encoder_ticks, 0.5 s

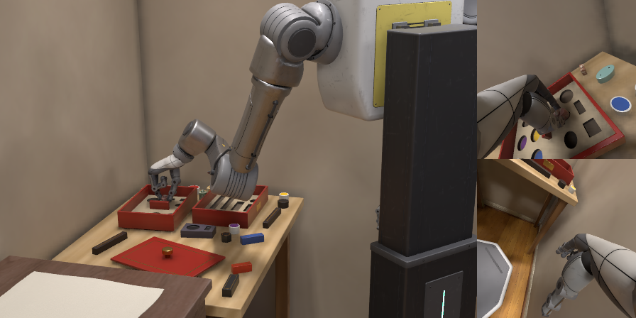R joints -38 26 -30 122 -1 -48 9, 224 -246 766, -12 -6 -99, 93 35 -13, 104, tips 9 -10 133, 25 112 135, 7 113 135, -11 113 131. L joints 17 13 -20 81 -19 -79 73, 640 314 845, 3 3 -100, -67 -74 -4, 5, tips 16 -35 134, 18 -64 135, 7 -48 68, -12 -46 61. Torso joints 882. Base. Camera -1106 1040 1519, 83 -47 -29, -50 -87 -2
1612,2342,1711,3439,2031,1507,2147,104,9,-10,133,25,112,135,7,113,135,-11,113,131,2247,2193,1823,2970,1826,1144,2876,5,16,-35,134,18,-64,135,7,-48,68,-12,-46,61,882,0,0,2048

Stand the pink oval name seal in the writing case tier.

1613,2342,1711,3439,2032,1507,2147,104,9,-10,133,25,112,135,7,113,135,-11,113,131,2247,2192,1822,2960,1825,1154,2880,0,17,-47,131,19,-53,132,7,-48,68,-12,-46,60,882,0,0,2048
